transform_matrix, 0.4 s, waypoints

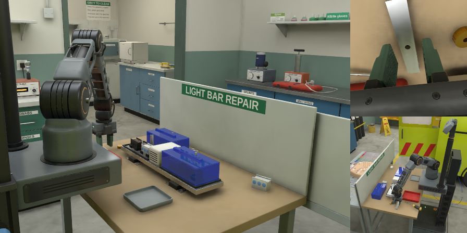R 350 406 33, 1 0 -100, 100 0 1, 36. Base. Camera -241 -951 513, 57 79 -23, 81 -58 2
matrix: -0.003 1.000 0.006 0.350 1.000 0.003 0.004 0.406 0.004 0.006 -1.000 0.033; gripper: 0.036
base: 0.000 0.000 0.000

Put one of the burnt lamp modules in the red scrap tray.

matrix: -0.003 1.000 0.005 0.382 1.000 0.003 0.004 0.352 0.004 0.005 -1.000 0.094; gripper: 0.049
